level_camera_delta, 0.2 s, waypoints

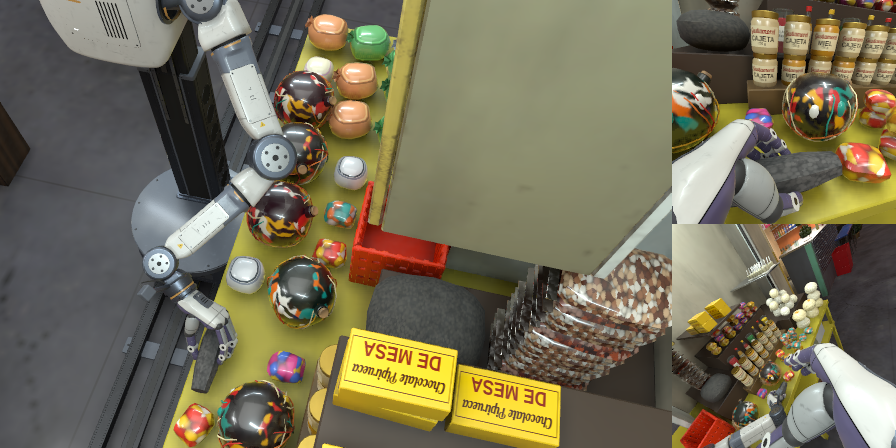R -607 758 686, 89 45 0, -5 9 -99, 96, tips 15 -12 123, 21 106 124, 4 106 125, -13 107 122, -28 104 102. L -222 1298 414, 1 72 -70, -97 17 16, 41, tips 14 -17 124, 21 -74 126, 4 -73 125, -12 -69 122, -27 -70 109. Base. Camera 1347, 3 87 50, 100 -4 0

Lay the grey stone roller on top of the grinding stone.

R500499502500500500500 L502450503500500500485t504466490i499518495m501509497r500503499l500500500 B500500500
